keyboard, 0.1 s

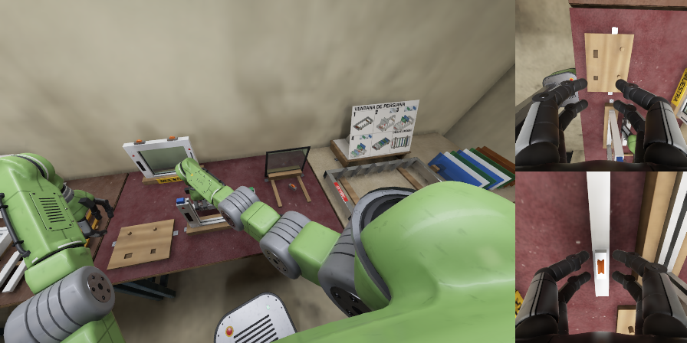R -267 747 451, 0 100 1, 18 1 -98, 33, tips 18 -24 146, 18 25 146, -18 25 146, -18 -25 146. L -511 533 243, 0 100 0, -18 0 98, 40, tips 18 28 147, 18 -28 146, -18 -29 146, -18 28 147. Base. Camera 797, 0 75 66, 100 0 0

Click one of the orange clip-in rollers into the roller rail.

R> d1 r5
